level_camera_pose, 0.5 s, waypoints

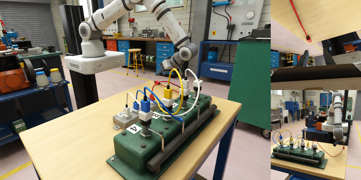R 138 266 899, -49 63 61, -83 -12 -54, 46. Base. Camera 357, -2 38 93, 100 5 0
R534567475451563561417488446046 B500500500

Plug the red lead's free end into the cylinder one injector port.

R533580487444549567423500436046
